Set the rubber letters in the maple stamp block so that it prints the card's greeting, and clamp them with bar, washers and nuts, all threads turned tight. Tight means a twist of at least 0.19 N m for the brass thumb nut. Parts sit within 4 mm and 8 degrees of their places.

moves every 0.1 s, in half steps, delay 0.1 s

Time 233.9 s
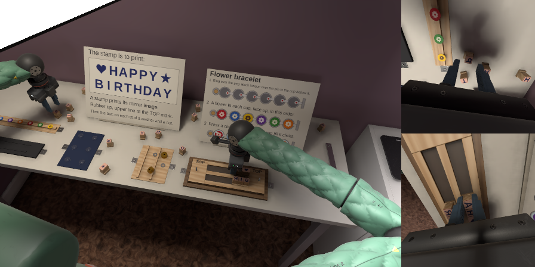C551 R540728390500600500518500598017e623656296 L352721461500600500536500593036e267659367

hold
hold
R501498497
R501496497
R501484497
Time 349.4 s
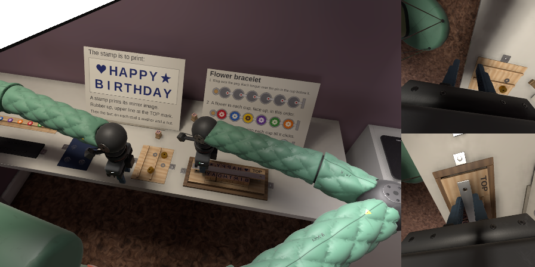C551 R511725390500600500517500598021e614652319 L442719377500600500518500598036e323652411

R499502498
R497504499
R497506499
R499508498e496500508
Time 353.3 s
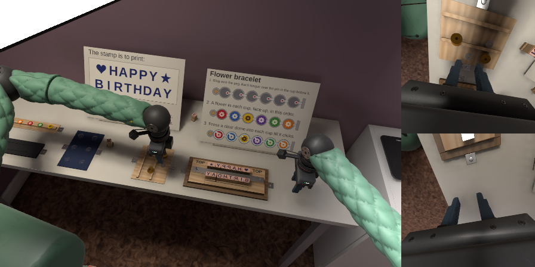C551 R602719367499600500517500598036e628661243 L473721398500600500518500598030e349653419

R613496471
R603496473
R579496478
R550496486
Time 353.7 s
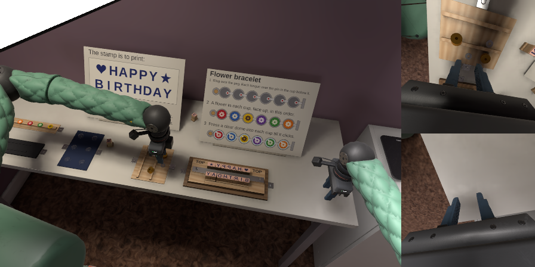C551 R622720362499600500517500598036e627663234 L473722398500600500518500598030e349653419

R525496493
R508496497
hold
hold
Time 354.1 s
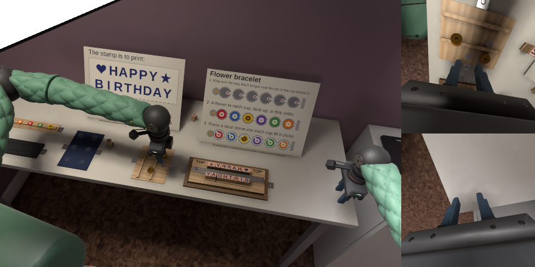C551 R628719360500600500517500598036e627663233 L472722398500600500518500598030e349653419

R497496499
hold
hold
L497496499
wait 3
L497510499
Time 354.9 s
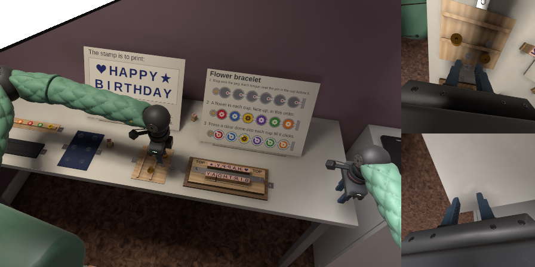C551 R628719360500600500517500598036e627663233 L472721398500600500518500598030e349653419

L497522499
L498534501
L498538501
L497538499
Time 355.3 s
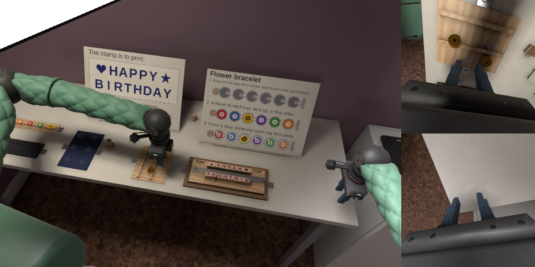C551 R628719360500600500517500598036e627663233 L472729399499600500518500598030e349658420

L497534499
L499524498
L499514498
L497504499
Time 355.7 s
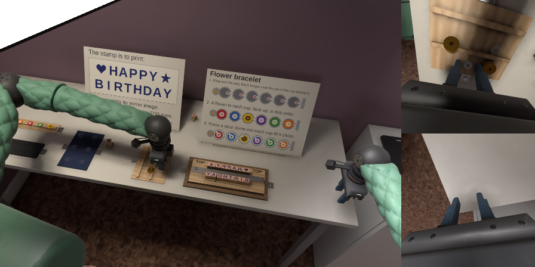C551 R628719360500600500517500598036e627663233 L473735398500600500518500598030e350661420

hold
L497498499500500500470
hold
hold
hold
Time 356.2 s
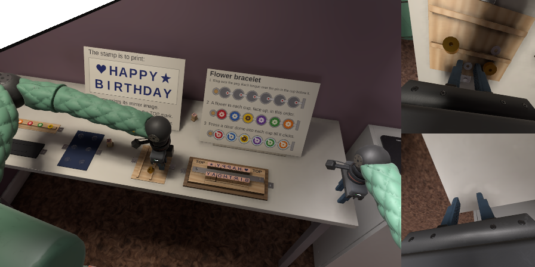C551 R628719360500600500517500598036e627663233 L472735399499600500518500598016e349661420

hold
hold
L497484499
L499466498e509484501
L503446497e513470502
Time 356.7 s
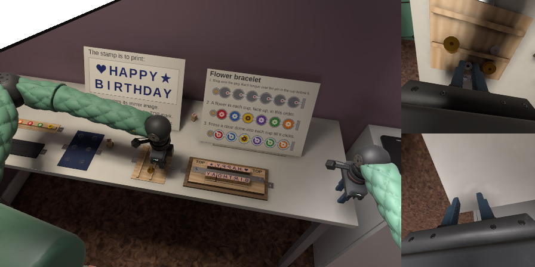C551 R628719360500600500517500598036e627663233 L472731399499600500518500598016e349659420

L513438495e522466503
L539450490
L565476485
L593486481
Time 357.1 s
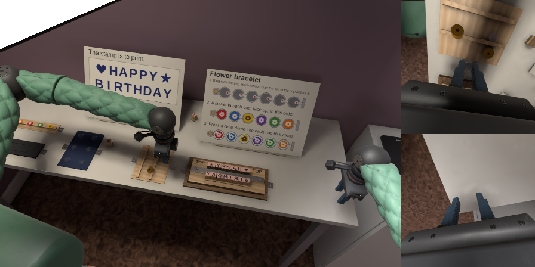C551 R628719360500600500517500598036e627663233 L481722397499600500518500598016e358654421

L613494478
L621498475
L622498473e635508497
L620498473e629506491
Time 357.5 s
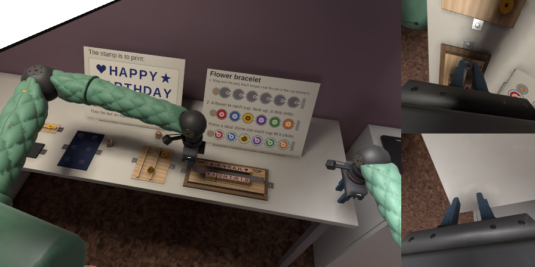C551 R628720360500600500517500598036e627663234 L510722391499600500518500598016e385654422

L622498473e631508484
L622498473
L623496474
L625496474
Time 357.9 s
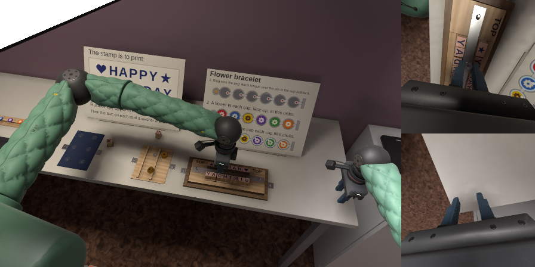C551 R628720360500600500517500598036e627662233 L537722385499600500518501598016e413655417

L621498475
L611498477
L591500482
L562506488
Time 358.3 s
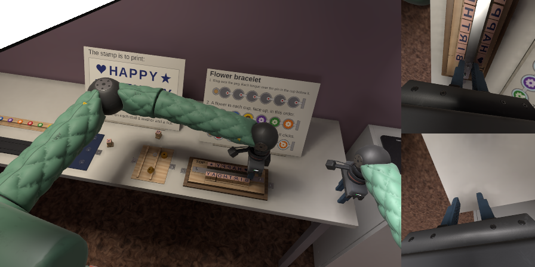C551 R628720360500600500517500598036e627662234 L560722380499600500518500598016e435656409

L538510493
L516506496
hold
hold
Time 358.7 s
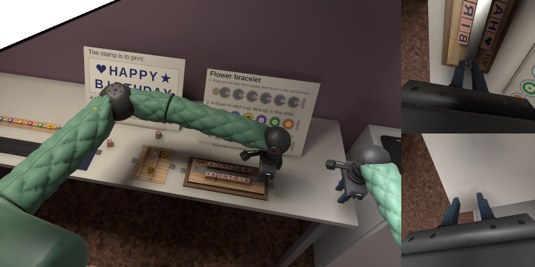C551 R628719360500600500517500598036e627662234 L564724380499600500518500598016e440657406

L497498499
L496502499
L494504502
L496504501
L497504499
